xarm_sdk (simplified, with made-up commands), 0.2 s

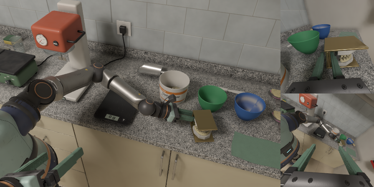R 343 -40 373, -2 89 -47, 92 20 35, 80. L 607 490 41, 88 36 -32, 38 -92 1, 20. Camera 602 -279 829, -23 71 -67, 95 31 0
right.set_servo_cartesian([342.8, -39.9, 372.6, 143.3, -54.5, 133.5])
right.set_gripper_position(850)
left.set_servo_cartesian([606.9, 489.7, 41.2, 178.3, -71.5, 24.0])
left.set_gripper_position(211)

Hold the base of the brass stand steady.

right.set_servo_cartesian([342.7, -39.8, 372.7, 143.2, -54.5, 133.6])
left.set_servo_cartesian([627.0, 498.1, 33.8, 178.4, -71.6, 23.9])
